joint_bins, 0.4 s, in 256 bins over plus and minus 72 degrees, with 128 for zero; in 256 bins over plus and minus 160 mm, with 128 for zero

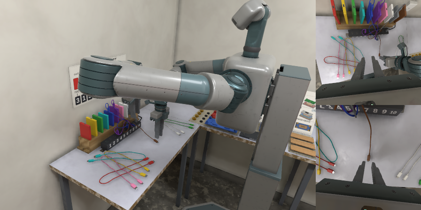R joints 78 15 -103 113 -108 80 106, 449 12 56, 0 0 -100, -8 -100 0, 25. L joints 110 54 -112 131 -89 59 -103, 498 183 254, 15 -29 -94, 0 -95 30, 26. Torso joints 766. Base. Camera -51 961 733, 44 -80 -41, -86 -50 6

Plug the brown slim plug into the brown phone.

123 127 126 123 123 125 128 49 123 128 130 124 135 123 120 52 128 128 128 128
